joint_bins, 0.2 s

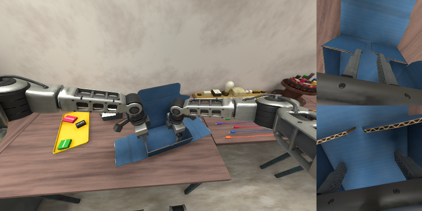R joints 68 30 -97 89 71 -73 -41, 433 -120 15, 0 0 -100, -97 -25 0, 96. L joints 86 22 -110 99 84 -65 3, 396 41 78, 0 -8 -100, 97 24 -2, 32. Torso joints 440. Base. Camera 116 -7 538, 72 -6 -69, -9 -100 0

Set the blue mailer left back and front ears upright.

128 128 128 128 128 128 128 223 128 128 128 129 127 128 128 82 128 128 128 128
